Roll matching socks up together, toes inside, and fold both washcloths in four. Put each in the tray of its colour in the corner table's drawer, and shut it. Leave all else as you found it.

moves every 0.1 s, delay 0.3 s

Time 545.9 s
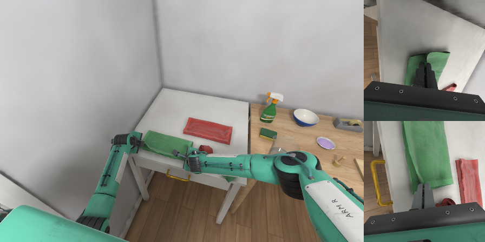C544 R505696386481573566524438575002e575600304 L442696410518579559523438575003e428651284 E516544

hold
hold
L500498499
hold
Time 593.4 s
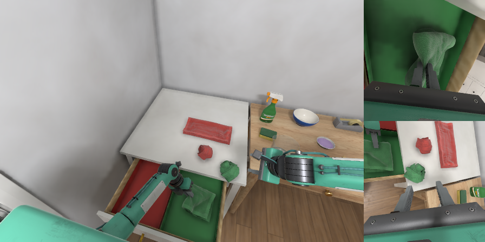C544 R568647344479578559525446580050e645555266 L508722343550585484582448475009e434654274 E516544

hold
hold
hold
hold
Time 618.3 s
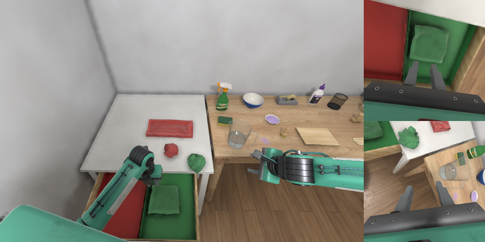C544 R568647344479578559525446580050e645555266 L464687342508600500600492499026e411652266 E516544

L479499492500495500500 B500500476
L480499492500495500500 B500500477
L480500492500495500500 B500500477
L480500492500496500500 B500500477
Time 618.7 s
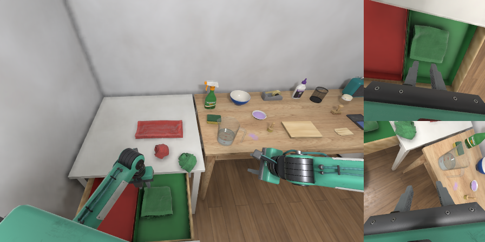C544 R568647344479578559525446580050e645555266 L455687340507600501600493506026e406651260 E516544

L481500492500496500500 B500500478
L483500492500496500500 B500500479
L484499492500496500500 B500500480
L484499492500496500500 B500500481
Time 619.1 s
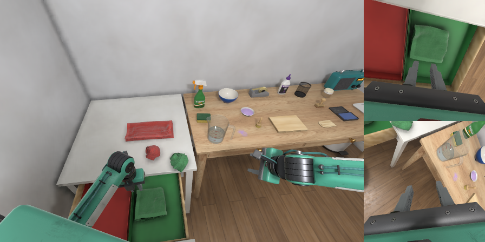C544 R568647344479578559525446580050e645555266 L447687337507600501599493513026e402649255 E516544

L486500492500496500500 B500500483
L487500492499497500500 B500500484
L487499493500497500500 B500500485
L488499494500497500500 B500500486
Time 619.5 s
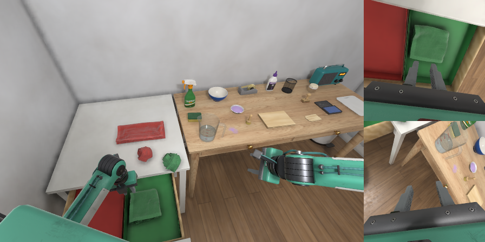C544 R568647344479578559525446580050e645555266 L440687334507600502598493519026e398648249 E516544

L490500494500497500500 B500500487
L491500494 B500500489
L493500495500498500500 B500500490
L494499496 B500500492
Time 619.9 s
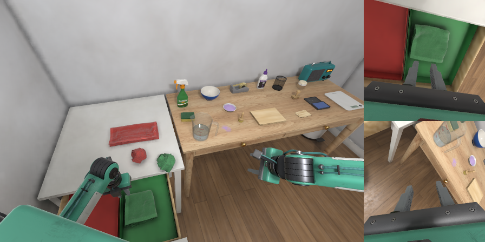C544 R568647344479578559525446580050e645555266 L434687331507600502597493523026e396647245 E516544

L495499497500499500500 B500500494
L496499497 B500500496
L497500498 B500500497
L498500498
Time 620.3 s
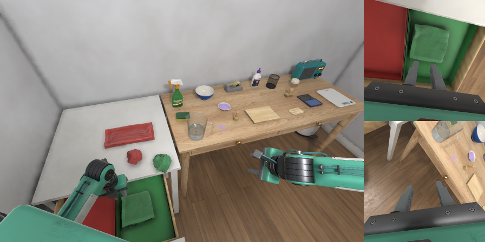C544 R568647344479578559525446580050e645555266 L431687330507600502596493526026e395646243 E516544

L499499499500499500500
L500499499
hold
hold
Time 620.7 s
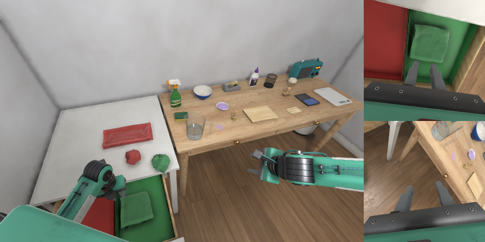C544 R568647344479578559525446580050e645555266 L430687329507600502596493526026e394645242 E516544

hold
E512503
E539508
E571514
E595519
